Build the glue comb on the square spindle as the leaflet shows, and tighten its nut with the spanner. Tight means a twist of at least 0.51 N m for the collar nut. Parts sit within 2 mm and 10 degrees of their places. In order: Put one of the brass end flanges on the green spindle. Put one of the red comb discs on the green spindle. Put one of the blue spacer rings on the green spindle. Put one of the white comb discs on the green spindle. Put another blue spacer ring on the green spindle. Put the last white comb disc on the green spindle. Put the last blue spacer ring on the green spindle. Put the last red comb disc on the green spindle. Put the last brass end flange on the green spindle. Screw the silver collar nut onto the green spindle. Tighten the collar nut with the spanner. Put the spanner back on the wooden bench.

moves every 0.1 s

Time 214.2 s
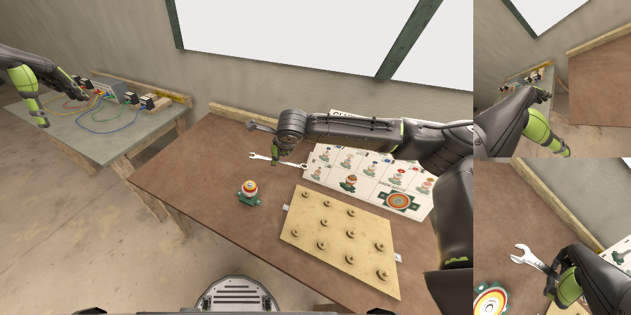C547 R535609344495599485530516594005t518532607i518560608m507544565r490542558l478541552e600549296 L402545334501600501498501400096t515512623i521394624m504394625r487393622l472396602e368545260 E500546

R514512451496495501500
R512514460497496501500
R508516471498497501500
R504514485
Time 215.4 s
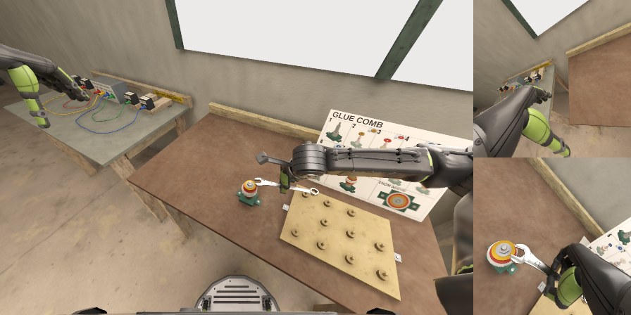C547 R539618325496599484524517596005t518532607i518560609m507544565r490542558l478541552e609554289 L402545334500600500498500400096t515512623i521394624m504394625r487393622l472396602e368545260 E500546

R497505498511503497500
R496505497509502498500
R496504498506501499500
hold
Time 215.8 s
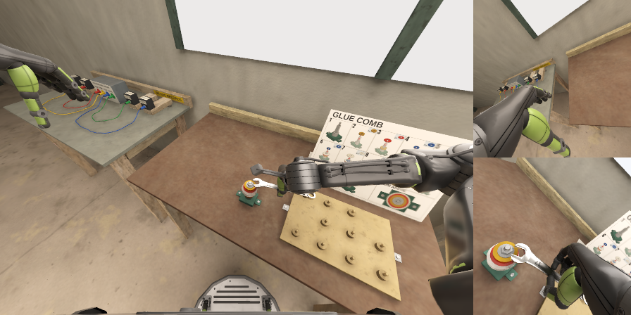C547 R538621325499600497527503596005t518532607i518560609m507544565r490542558l478541552e606556292 L402545334501600500498500400096t515512623i521394624m504394625r487393622l472396602e369545260 E500546

R500500499
hold
hold
hold
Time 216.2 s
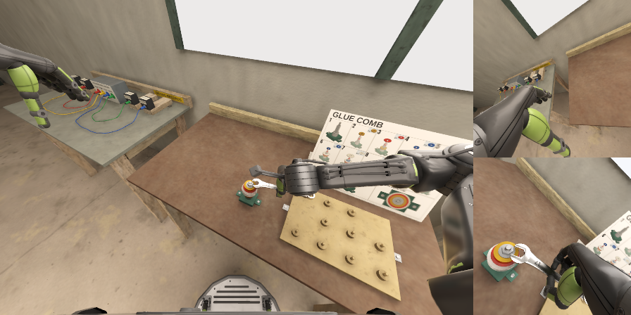C547 R537621325499600497527503596005t518532607i518560609m507544565r490542558l478541552e606557292 L402545334500600500498500400096t515512623i521394624m504394625r487393622l472396602e369545260 E500546

R499498500498499501500
R498497500497497501500
hold
R500499498
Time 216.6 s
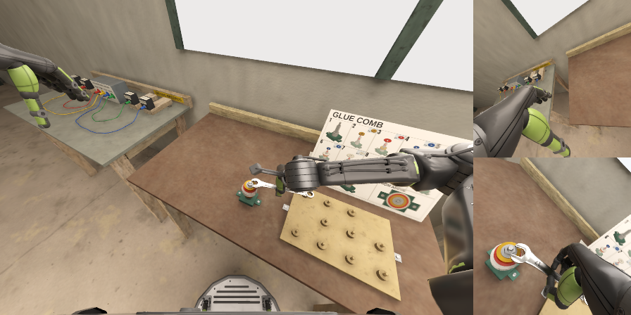C547 R537621325499600494525506597005t518532607i518560608m507544565r490542558l478541552e606556292 L402545334500600500498500400096t515512623i521394624m504394625r487393622l472396602e369545260 E500546

R499499499
hold
R500499500
R500499500
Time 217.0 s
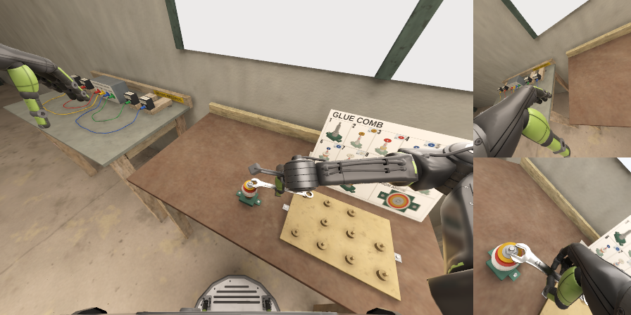C547 R536621325499600495525506597005t518532607i518560608m507544565r490542558l478541552e605556292 L402545334500600500498500400096t515512623i521394624m504394625r487393622l472396602e369545260 E500546

R499499499
hold
R499499498
hold
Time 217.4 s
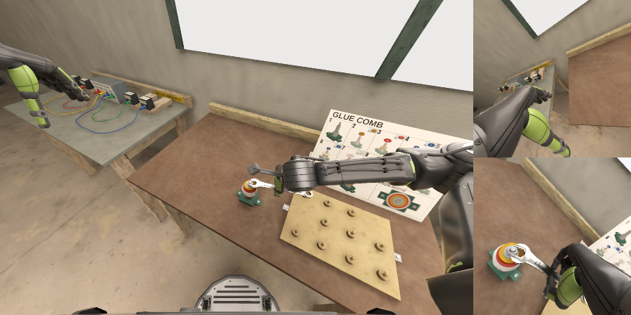C547 R535621325499600495525506597005t518532607i518560609m507544565r490542558l478541552e605556293 L402545334500600500498500400096t515512623i521394624m504394625r487393622l472396602e369545260 E500546

R499499499
R498499499
R498499499
R498499499
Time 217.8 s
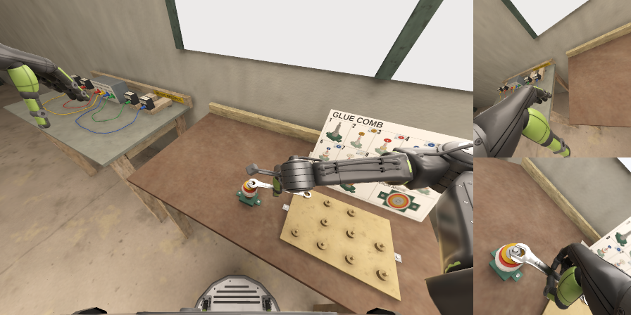C547 R534621325499600495525506597005t518532607i518560609m507544565r490542558l478541552e604557294 L402545334500600500498500400096t515512623i521394624m504394625r487393622l472396602e369545260 E500546

R498500499
R498500499
R499499499
hold
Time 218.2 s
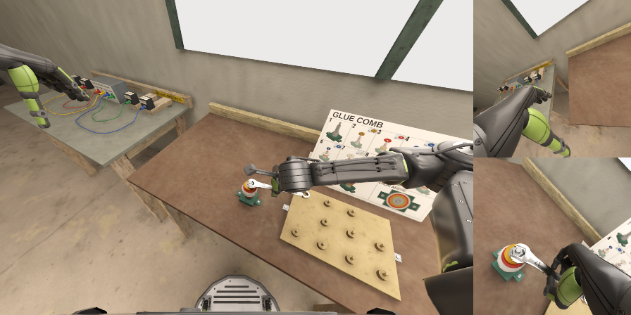C547 R533621325499600495525506597005t518532607i518560609m507544565r490542558l478541552e603557294 L402545334501600500498500400096t515512623i521394624m504394625r487393622l472396602e369545260 E500546

R500498499
hold
hold
R501499499
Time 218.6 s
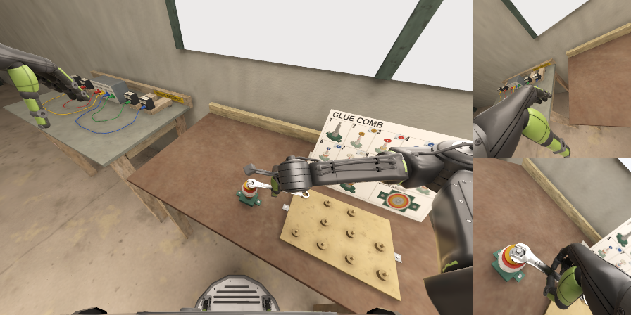C547 R533621325499600495525506597005t518532607i518560609m507544565r490542558l478541552e603557295 L402545334501600500498500400096t515512623i521394624m504394625r487393622l472396602e369545260 E500546

Rt501503498i500496497
R501499498501501500500m500500501r499500501l500500501
R500499497504502500500m500500502
R500499496505502499500i501495497r500500501
